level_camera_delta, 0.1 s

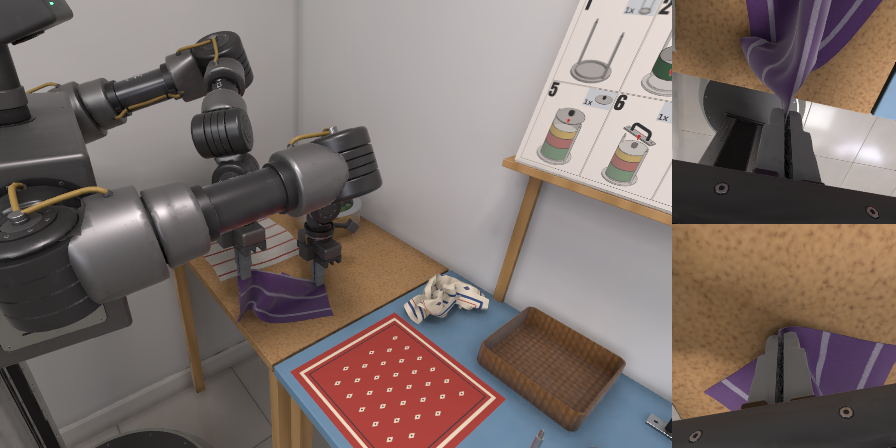R -14 598 778, 0 100 0, 62 0 -78, 3. L -161 495 661, 0 100 0, 62 0 -78, 3. Base. Camera 1418, 2 49 87, 100 -5 0

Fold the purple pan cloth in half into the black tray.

R507467505500500500502 L500497500500500500503 B500500500
